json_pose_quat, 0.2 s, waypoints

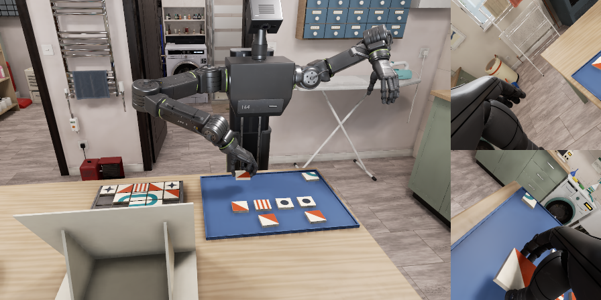R 429 -123 928, 0 -1 -100, 3 100 -1, 45, tips 13 9 104, 20 67 106, 5 67 106, -8 35 48, -18 34 43. L 417 324 1187, 0 0 -100, -100 -1 0, 81, tips 13 10 103, 18 -89 104, 3 -90 105, -11 -90 102, -24 -88 86. Base. Camera 1355 -296 1475, -89 11 -44, 12 99 0
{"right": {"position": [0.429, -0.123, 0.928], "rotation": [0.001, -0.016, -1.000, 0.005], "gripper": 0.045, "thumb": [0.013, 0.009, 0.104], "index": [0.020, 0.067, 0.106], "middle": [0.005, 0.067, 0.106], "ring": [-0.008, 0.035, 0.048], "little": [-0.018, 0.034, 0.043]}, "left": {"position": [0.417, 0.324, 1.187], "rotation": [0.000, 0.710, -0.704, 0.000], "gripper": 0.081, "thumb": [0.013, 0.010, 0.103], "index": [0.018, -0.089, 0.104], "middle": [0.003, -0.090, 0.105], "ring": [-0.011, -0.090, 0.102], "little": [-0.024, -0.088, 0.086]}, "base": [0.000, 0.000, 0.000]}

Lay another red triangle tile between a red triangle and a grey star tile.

{"right": {"position": [0.455, -0.202, 0.930], "rotation": [0.003, -0.008, -1.000, 0.021], "gripper": 0.031, "thumb": [0.013, 0.022, 0.103], "index": [0.019, 0.062, 0.105], "middle": [0.005, 0.060, 0.104], "ring": [-0.008, 0.035, 0.047], "little": [-0.018, 0.035, 0.043]}}
